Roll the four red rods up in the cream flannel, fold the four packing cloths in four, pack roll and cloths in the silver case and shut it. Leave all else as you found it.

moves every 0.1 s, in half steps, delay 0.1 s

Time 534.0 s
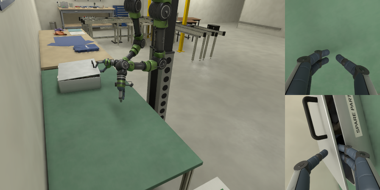C530 R398663642413549497549587502022t500480645i512519647m488519647e494615712 L468668520500600500497500400016t500517646i512484647m488484647e536621591

R521506508m500498499
R517504506
R515504507
R513506506
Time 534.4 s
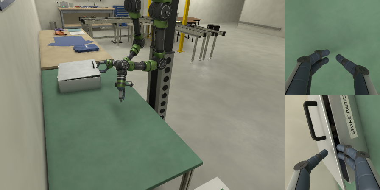C530 R401664643413549497549587502022t500480645i512519647m488519647e493614714 L468668520500600500497500400016t500517646i512484647m488484647e536621591

R511506505m500497499
R511506505
R511506505
R511506505
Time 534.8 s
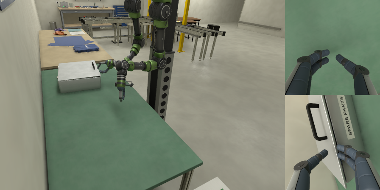C530 R402665644413549497549587502022t500480645i512519647m488520647e492614715 L468668520500600500497500400016t500517646i512484647m488484647e536621591

R511506505m500496499
R513504506
Rm500501500
R508500503m500502501
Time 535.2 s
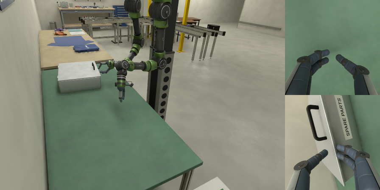C530 R404666645413549497549587502021t500480645i512519647m488517646e491614716 L468668520500600500497500400016t500517646i512484647m488484647e536621591

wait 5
R500500500
hold
hold
hold
R506496502t500499500i500501500m500502500 Lt500502500i500497500m500498500
